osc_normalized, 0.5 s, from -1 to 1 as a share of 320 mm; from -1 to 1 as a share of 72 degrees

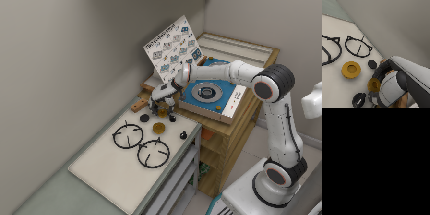R 669 144 28, 2 1 -100, 71 70 2, 45, tips 22 33 177, 33 100 178, 9 99 178, -14 57 84, -30 58 76. Base. Camera -77 595 942, 60 -36 -71, -58 -81 -8

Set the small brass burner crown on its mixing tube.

[0.000, -0.006, 0.060, 0.002, -0.001, -0.003, 0.55, 0.000, 0.000, 0.000, 0.000, 0.000, 0.000, 0.000, 0.000, 0.000, -0.001, 0.007, -0.014, -0.003, 0.006, -0.013, 0.000, 0.000, 0.000]
